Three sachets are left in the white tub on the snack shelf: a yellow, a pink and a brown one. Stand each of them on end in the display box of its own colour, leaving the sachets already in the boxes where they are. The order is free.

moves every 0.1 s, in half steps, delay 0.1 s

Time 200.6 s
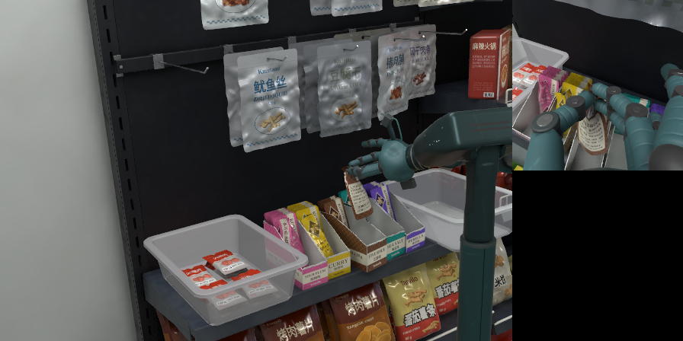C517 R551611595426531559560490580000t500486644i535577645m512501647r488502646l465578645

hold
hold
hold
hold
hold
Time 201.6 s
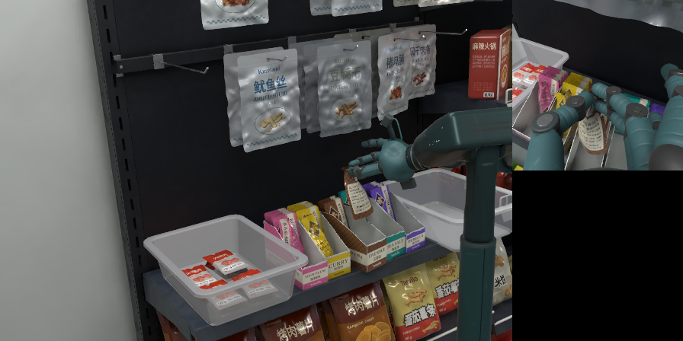C517 R551611595426531559560490580000t500486644i535577645m512501647r488502646l465578645

hold
hold
hold
hold
hold
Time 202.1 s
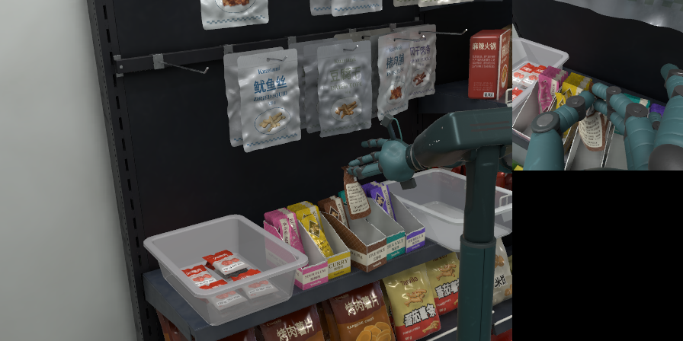C517 R551611595426531559560490580000t500486644i535577645m512501647r488502646l465578645

hold
hold
hold
hold
hold
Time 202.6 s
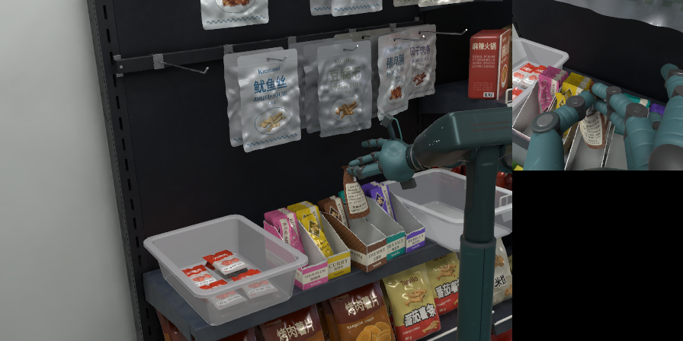C517 R551611595426531559560490580000t500486644i535577645m512501647r488502646l465578645

hold
hold
hold
hold
hold
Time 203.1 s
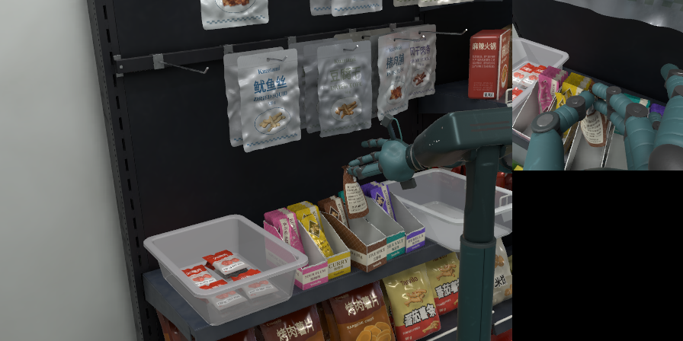C517 R551611595426531559560490580000t500487644i535577645m512501648r488502646l465578645

hold
hold
hold
hold
hold
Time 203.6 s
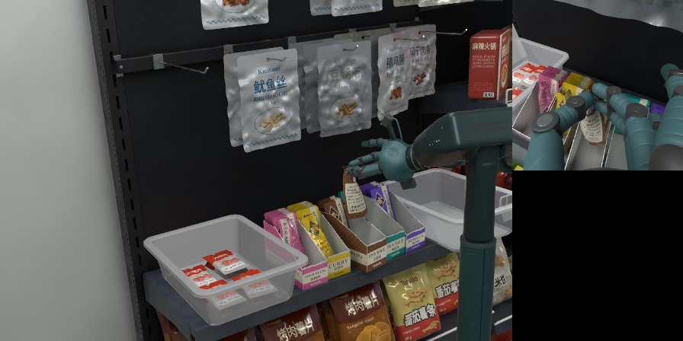C517 R551611595426531559560490580000t500487644i535577645m512501648r488502646l465578645

hold
hold
hold
hold
hold
